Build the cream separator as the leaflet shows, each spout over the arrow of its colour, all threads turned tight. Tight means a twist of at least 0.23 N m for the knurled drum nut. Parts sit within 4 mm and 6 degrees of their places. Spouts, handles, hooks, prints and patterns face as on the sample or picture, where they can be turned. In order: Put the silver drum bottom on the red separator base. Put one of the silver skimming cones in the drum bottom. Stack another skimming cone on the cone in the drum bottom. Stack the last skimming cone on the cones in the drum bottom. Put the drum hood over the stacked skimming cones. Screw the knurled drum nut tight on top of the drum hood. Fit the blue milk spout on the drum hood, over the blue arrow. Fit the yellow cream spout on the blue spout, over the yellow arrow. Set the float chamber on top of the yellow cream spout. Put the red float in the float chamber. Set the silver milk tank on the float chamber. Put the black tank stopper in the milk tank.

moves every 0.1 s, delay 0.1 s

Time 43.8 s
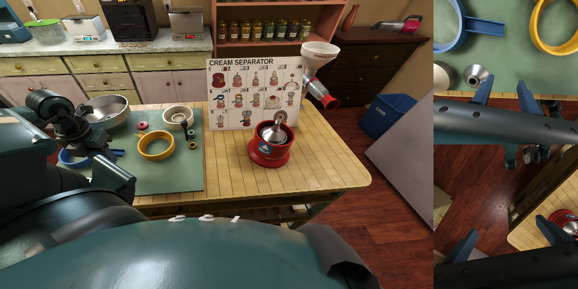C548 R587543271501600500414501551110e617501204 L405607330501600506600500492045e375554258 E531548

L462515484496500501500e503496481
L474516489e501492490
L486514494499500501500e499489496
L495508498e498490499
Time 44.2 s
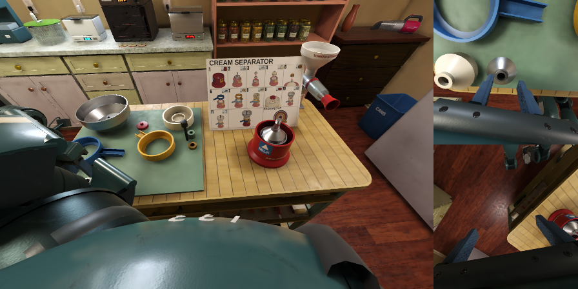C548 R587543271501600500414501551110e617501203 L389613323501600501600499492045e376551249 E531548

Le499495501
hold
hold
L500506499e499494502
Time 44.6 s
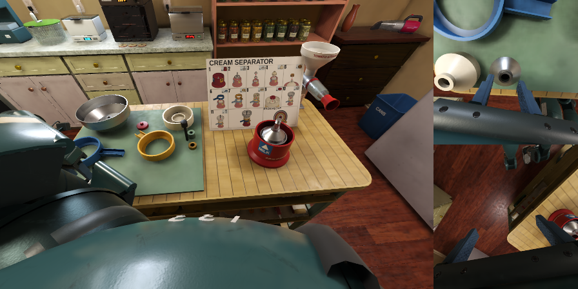C548 R587543271501600500414501551110e616501203 L388615323500600500600500492045e375549249 E531548

L500512498e498490502
L500514498e498491505
L500514498e498491505
L499511499e498491504
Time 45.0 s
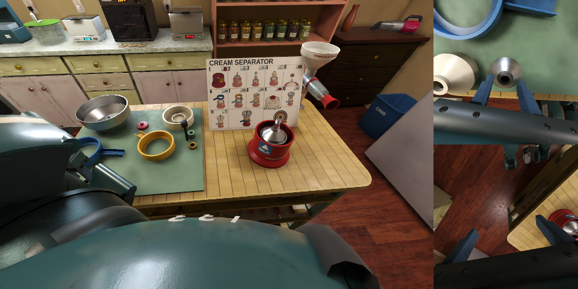C548 R587543271501600500414501551110e617501203 L388619322500600500600500492045e375546250 E531548

L500508500e498492504
L500504500
hold
hold
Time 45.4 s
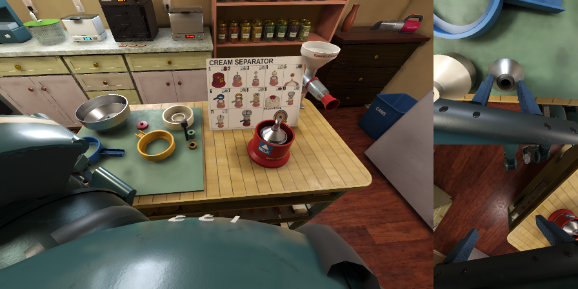C548 R587543271501600500414501551110e616501203 L388623322500600500600500492045e374543252 E531548

L500500500500500500460
L501500500500500500460
L501500500500500500462
hold
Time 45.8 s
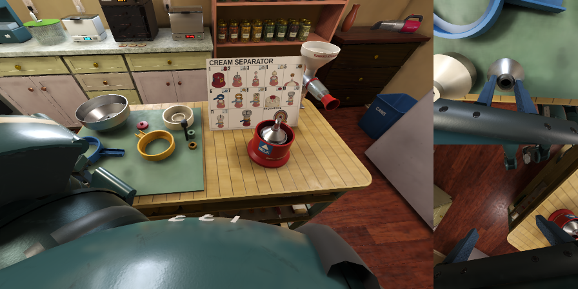C548 R587543271501600500414501551110e616501203 L388622322500600500600500492032e374543252 E531548

hold
hold
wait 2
L501492500
L505482501
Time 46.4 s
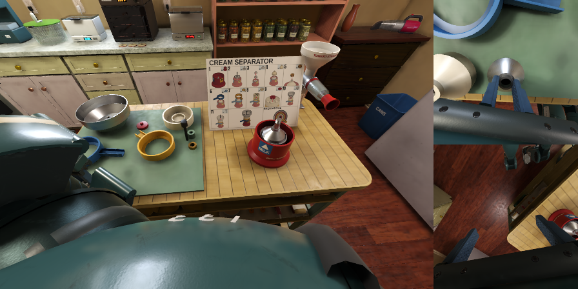C548 R587543271501600500414501551110e616501204 L388622322500600501600500492026e374543252 E531548

L518473505e499495502
L532470508e498497511
L542474510e497499521
L547480511499500499500e496502528
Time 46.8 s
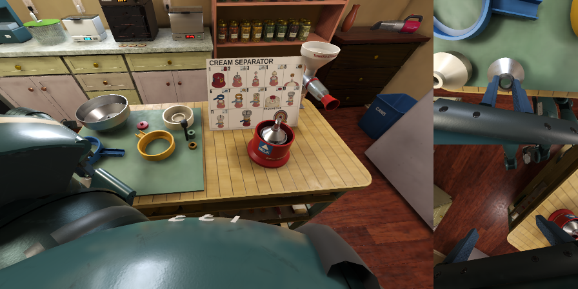C548 R587543271501600500414501551110e616501204 L396612324499600501600501492026e374541254 E531548

L550484512e497502537
L550487512e499501543
L551487512e502501548
L551487513e505501551
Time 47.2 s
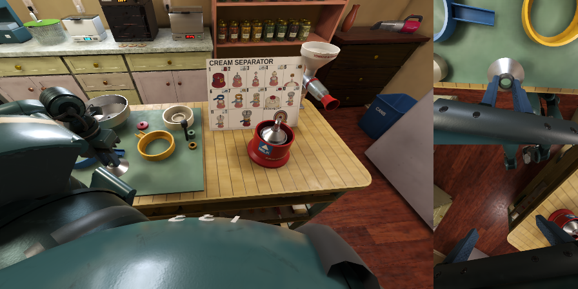C548 R587543271501600500414501551110e617501203 L414605328500600500600500492026e372541269 E531548

L550488512
L550488512499500500500
L551487512
L551487513
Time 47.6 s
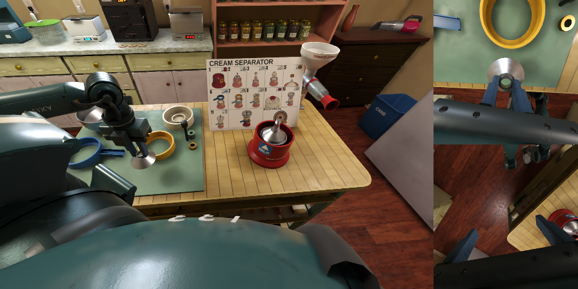C548 R587543271501600500414501551110e617501203 L439599335499600500600501492026e377541294 E531548

L550488513
L550488512
L551487512
L550487512
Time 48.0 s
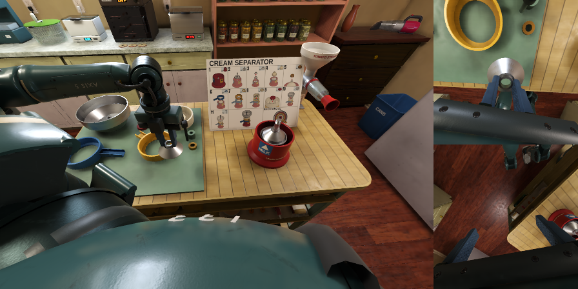C548 R587543271501600500414501551110e617501203 L462593340499600500600500492026e391537318 E531548

L550487512
L551487513e547489532
L551488513e548487527
L551487513
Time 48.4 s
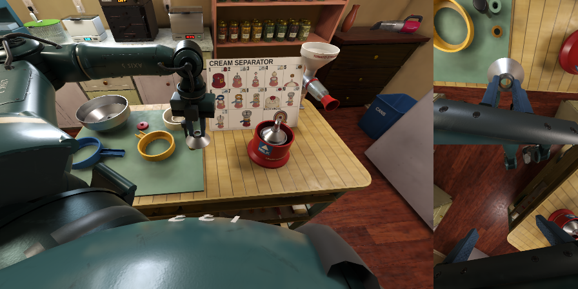C548 R587543271501600500414501551110e617501203 L484587346500600500600500492026e410532334 E531548

L551487513
L550487513
L550488512
L551487513
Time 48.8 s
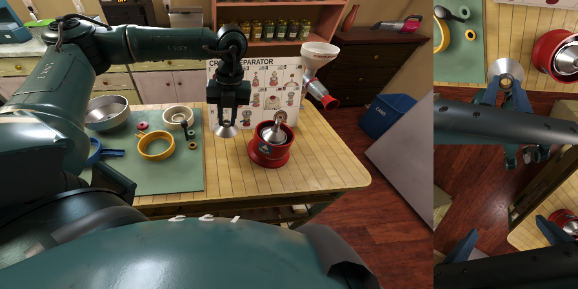C548 R587543271501600500414501551110e617501203 L507581351500600500600500492026e432528343 E531548

L550488513
L550488513
L549491513
L548496513
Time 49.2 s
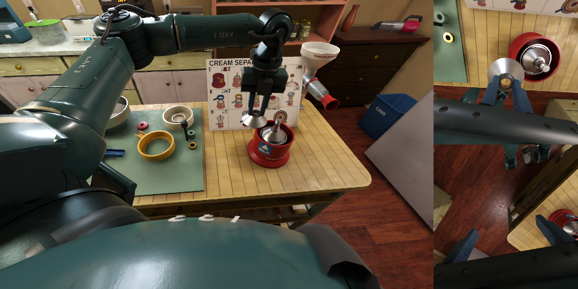C548 R587543271501600500414501551110e617501203 L529576357500600499600500492026e456525344 E531548

L543507512
L533518509
L518521506
L506518503
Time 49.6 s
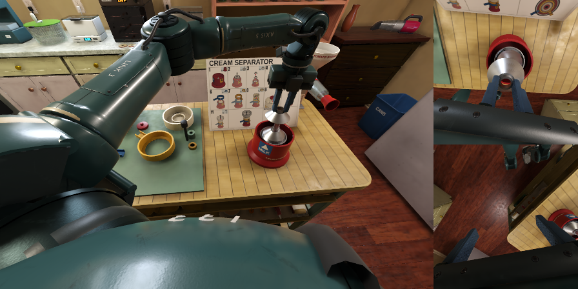C548 R587543271501600500414501551110e616501203 L546577361500600499600500492026e476527340 E531548

L500511502
hold
hold
hold
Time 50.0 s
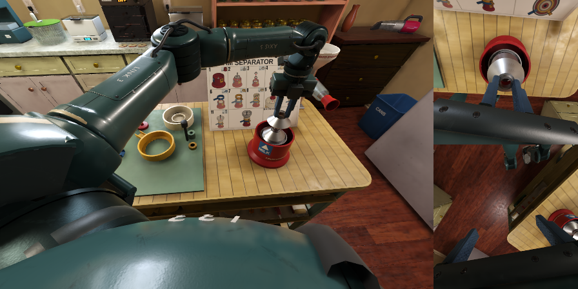C548 R587543271501600500414501551110e617501203 L549583362500600500600500492026e478530340 E531548

L499504499501500500500
L499508499
L499509499
L499508500
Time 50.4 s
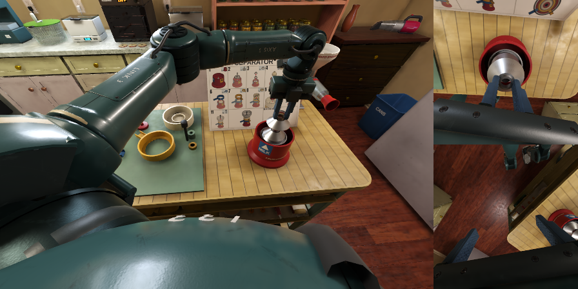C548 R587543271501600500414501551110e617501203 L549585361500600501600500492026e477530340 E531548

L500510500
L500514500
L500516500
L500517500
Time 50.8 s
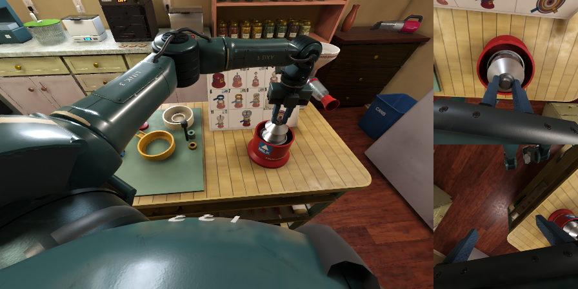C548 R587543271501600500414501551110e617501203 L549591361500600501600500492026e477533340 E531548

L500513500
L500508500
L500504500
hold
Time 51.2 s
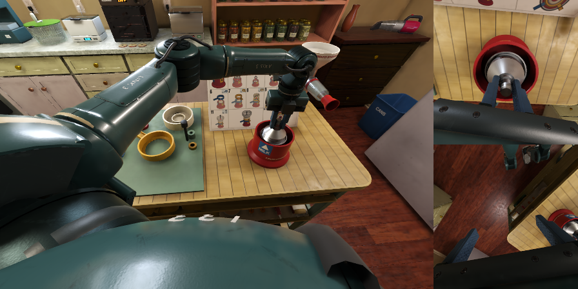C548 R587543271501600500414501551110e617501203 L549595361500600501600500492026e477536340 E531548

hold
L500500500500500501510
L500500500500500501515
hold
hold
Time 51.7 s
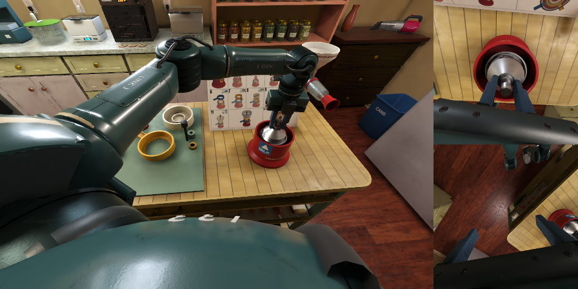C548 R587543271501600500414501551110e616501203 L549595361499600501600501492035e478536340 E531548

hold
L500498500
L500489500
L499478500
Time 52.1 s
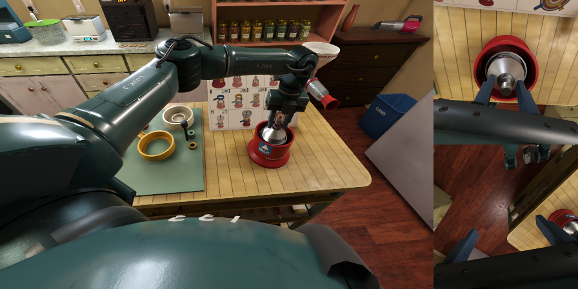C548 R587543271501600500414501551110e617501203 L549595361499600501600501492041e478536340 E531548

L497466499
L491460498
L475469495e471480506
L458484491499500500510
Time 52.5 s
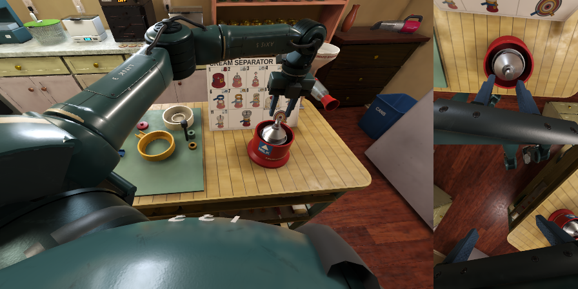C548 R587543271501600500414501551110e616501203 L546580361500600501600501492041e475529341 E531548

L450498489
L448506488
L447509488
L446509488
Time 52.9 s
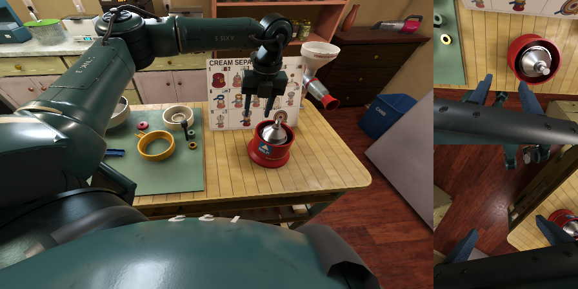C548 R587543271501600500414501551110e616501203 L524579356500600501600500492051e453526344 E531548

L447510488
L447510488
L447510488
L448509488
